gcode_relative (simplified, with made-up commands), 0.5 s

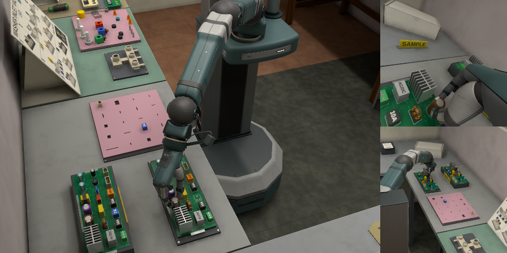R 684 -495 51, 24 12 -96, 51 -86 2, 10, tips 16 29 124, 16 62 125, 7 45 63. Base. Camera 1324 -669 909, -70 24 -67, 33 94 0

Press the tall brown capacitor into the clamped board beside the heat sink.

G91 G1 X0.2 Y1.6 Z-10.3 A0.0 B0.0 C0.0 S0.0
M100 (thumb) 2.3 17.9 -7.6
M100 (index) 4.2 -17.7 -9.0
